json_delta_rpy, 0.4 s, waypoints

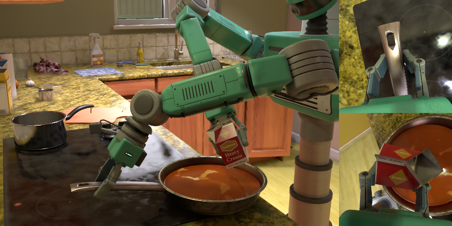R 438 164 117, 5 69 -73, 76 -50 -42, 55. L 778 158 62, 57 -4 -82, -7 -100 0, 28. Base. Camera 939 950 455, -37 -89 -26, -92 39 -1

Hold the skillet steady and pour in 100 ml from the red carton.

{"right": {"position": {"x": -0.2, "y": -0.2, "z": 0.5}, "rotation": {"roll": 0.5, "pitch": 0.5, "yaw": 0.0}, "grip": 0.45}, "left": {"position": {"x": -0.2, "y": 0.3, "z": -0.8}, "rotation": {"roll": 0.0, "pitch": 0.1, "yaw": -0.3}, "grip": 0.15}, "base": {"forward": 0.0, "left": 0.2, "turn_left": 0.0}}
